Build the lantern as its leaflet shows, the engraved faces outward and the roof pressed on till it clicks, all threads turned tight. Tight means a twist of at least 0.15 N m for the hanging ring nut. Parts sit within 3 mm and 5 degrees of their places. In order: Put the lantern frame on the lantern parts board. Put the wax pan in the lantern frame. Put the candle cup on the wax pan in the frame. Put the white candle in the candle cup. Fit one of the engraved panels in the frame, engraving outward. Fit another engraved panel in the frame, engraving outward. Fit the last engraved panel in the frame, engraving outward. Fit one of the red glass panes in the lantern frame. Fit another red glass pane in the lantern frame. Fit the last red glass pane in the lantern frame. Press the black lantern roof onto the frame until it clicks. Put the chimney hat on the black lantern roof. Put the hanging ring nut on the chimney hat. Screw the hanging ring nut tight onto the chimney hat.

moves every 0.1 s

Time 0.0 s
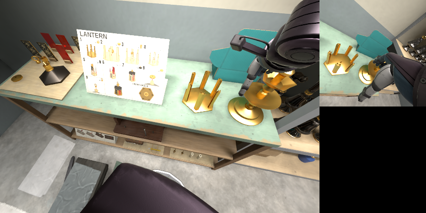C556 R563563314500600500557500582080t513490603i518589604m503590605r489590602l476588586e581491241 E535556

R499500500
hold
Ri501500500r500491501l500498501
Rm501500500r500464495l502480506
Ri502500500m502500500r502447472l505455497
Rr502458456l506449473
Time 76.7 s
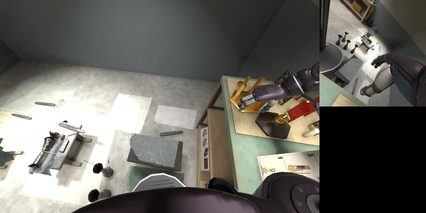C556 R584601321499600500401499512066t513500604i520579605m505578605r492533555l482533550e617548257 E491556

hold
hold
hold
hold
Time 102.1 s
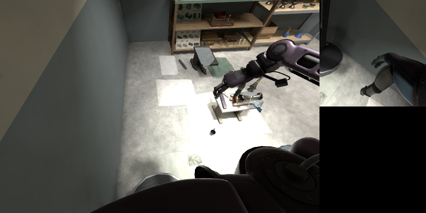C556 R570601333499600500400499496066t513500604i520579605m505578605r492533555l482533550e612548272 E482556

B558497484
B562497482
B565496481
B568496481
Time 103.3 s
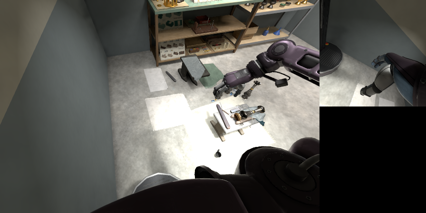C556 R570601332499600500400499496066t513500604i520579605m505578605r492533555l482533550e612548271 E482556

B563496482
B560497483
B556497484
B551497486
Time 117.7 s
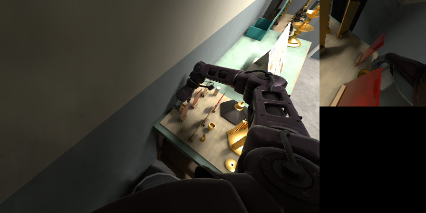C556 R534642348500600500422500437066t513500604i520579605m505578605r492533555l482533550e578572312 E482556

R499514499
R499515499500500499500t500506500i500495500m500495500
R499514499
R499510499t500505500i500495500m500495500
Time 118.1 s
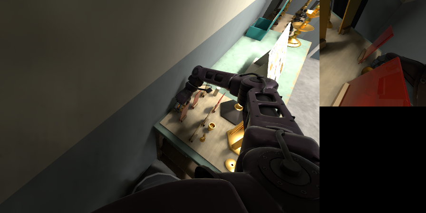C556 R533648348500600500422500437058t513504604i520575605m505575605r492533555l482533550e575575312 E482556

R500505500500500500500t500505500i500495500m500495500
Rt500505500i500495500m500495500
Rt500505500i500495500m500495500
Rt500505500i500495500m500495500
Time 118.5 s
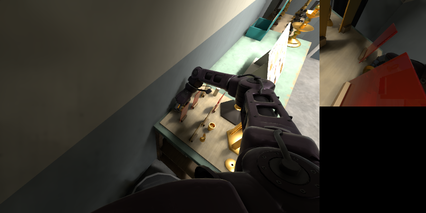C556 R534649349500600500423500437048t513509604i520569605m505571605r492533555l482533550e574576313 E482556

Rt499500500i500495500m500495500
R500500499t500499500i500501500m500495500
Ri500501500m500495500
Rm500495500
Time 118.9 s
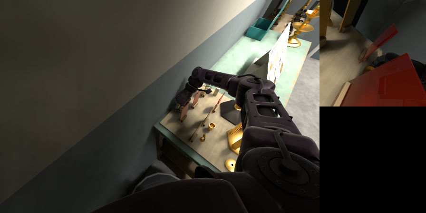C556 R534649348500600500423500437047t513508604i520568605m505567605r492533555l482533550e574576313 E482556

Rt500505500i500497500m500499500
Rt500510500i500495500m500498500r500500498l500501498
Rm500498499l501500498
Ri500496499m500496499r500500497l501500498
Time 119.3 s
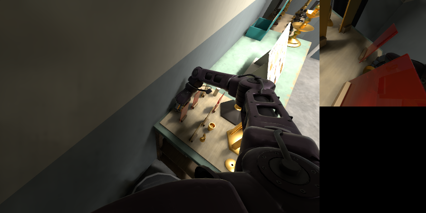C556 R534649349500600500422500437044t513510605i520567606m505567605r492533553l482533548e574576313 E482556

Ri499495499m500495499l501500498
Rr500500498l500500498
Rr500500498l500500498
hold
hold
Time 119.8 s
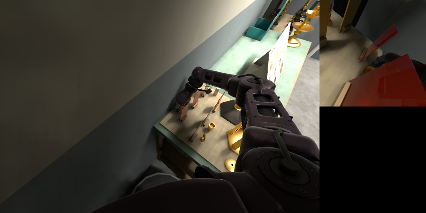C556 R534649348500600500423500437044t513510605i520566605m505566605r492533550l482533546e574576313 E482556

Rt500508499r499501499l500501499
hold
hold
hold
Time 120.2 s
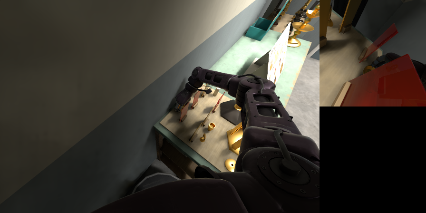C556 R534649348500600500423500437043t512510604i520566605m505566605r491534550l482534545e574576313 E482556

Rr500501499l500501499
R499497499
R499490499
R500480500502501502500
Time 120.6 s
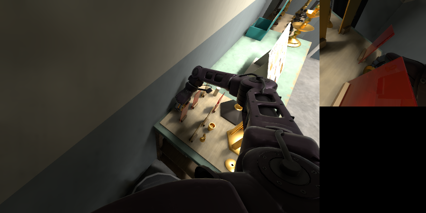C556 R533647348500600500422500437043t512510604i520566605m505566605r492535549l482535544e575575312 E482556

R500471500503501504500
R501463500505501506500e522480493
R502458500506502507500e525478490
R502454500506504507500e526478487
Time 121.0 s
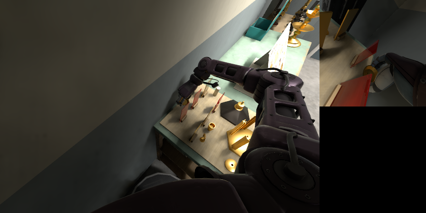C556 R534632349492599507421498439043t512510604i520566605m505566605r492535549l482535544e583568309 E482556

R502451499506505507500e526479484
R502451497505508506500
R503453494502513503500
R505458491499517500500
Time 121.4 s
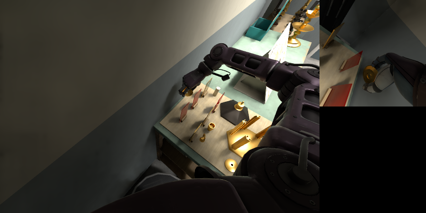C556 R535613348488598514413496451043t512510604i520566605m505566605r492535549l482535544e593560303 E482556

R511465487495521495500
R516475485493521493500
R519484487492519495500
R518491492493515497500
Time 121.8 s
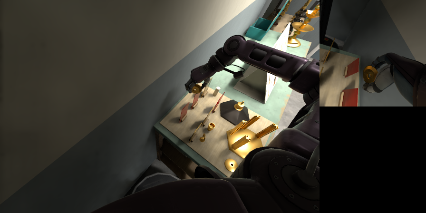C556 R542604343498600508403500477043t512510604i520566605m505566605r492535549l482535544e601554295 E482556

R515497496495511499500
R509500498497506500500
R504500499498503500500
hold
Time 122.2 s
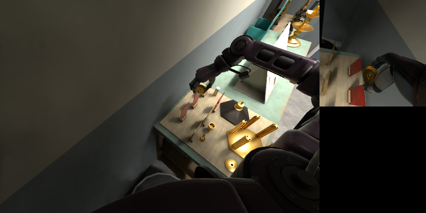C556 R546603342499600503401499485043t512510604i520566605m505566605r492535549l482535544e603553291 E482556

hold
hold
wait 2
B499500493
B498499481
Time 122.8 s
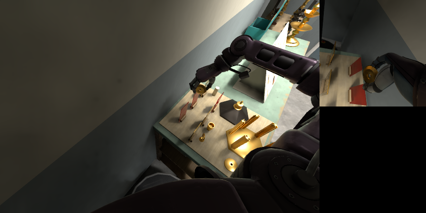C556 R546603342499600503401500485043t512510604i520566605m505566605r492535549l482535544e603553292 E482556

B498499466
B497499453
B496499442
B495498435
